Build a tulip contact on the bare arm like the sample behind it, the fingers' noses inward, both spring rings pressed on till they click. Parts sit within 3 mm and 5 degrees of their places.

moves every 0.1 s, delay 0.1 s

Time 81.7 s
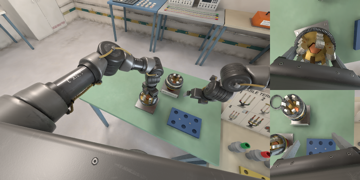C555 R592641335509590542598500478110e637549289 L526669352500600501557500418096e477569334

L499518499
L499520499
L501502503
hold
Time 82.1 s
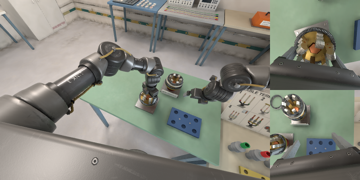C555 R592641335509590542598500478110e637549289 L527669352500600501557500418096e478569334

R501501503
hold
hold
hold
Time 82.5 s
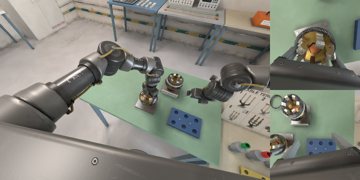C555 R592641334509591541598500478110e637549288 L526669351500600500557500418096e477568333

hold
L501501502
L501500503
hold
L501499503
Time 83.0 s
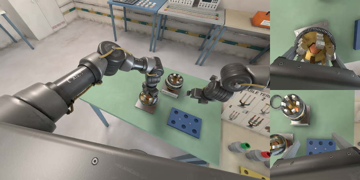C555 R592641334509591541598500478110e637549288 L526669351500600500557500418096e477568333

L501498503
L501497503
hold
L500500501
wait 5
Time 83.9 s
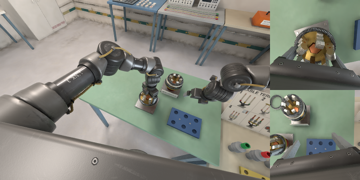C555 R592641334509591541598500478110e637549288 L526669351500600500557500418096e477568333

L501500502500500500492
hold
hold
L500500501
hold
